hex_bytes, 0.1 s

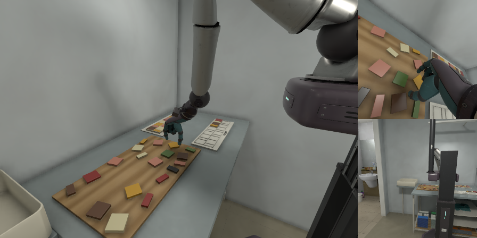R -19 336 640, 0 100 0, -78 0 63, 39, tips 15 10 124, 15 84 125, 6 44 74, -10 40 66, -21 39 60. Base. Camera 1212, 1 35 94, 100 -2 0

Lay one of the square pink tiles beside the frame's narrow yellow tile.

91D7F582D8037FF80E986800800800800800800800800800800800800800800800800800800
